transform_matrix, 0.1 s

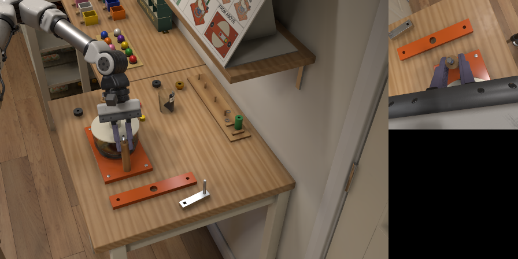R 564 -95 105, -9 -57 -82, -99 16 0, 20. Base. Camera 344 -1037 1028, 30 68 -67, 92 -40 2
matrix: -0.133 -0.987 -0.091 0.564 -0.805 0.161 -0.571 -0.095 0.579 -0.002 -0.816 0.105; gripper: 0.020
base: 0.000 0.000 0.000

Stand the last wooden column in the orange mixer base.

matrix: -0.129 -0.987 -0.096 0.566 -0.809 0.161 -0.566 -0.093 0.574 0.004 -0.819 0.102; gripper: 0.038
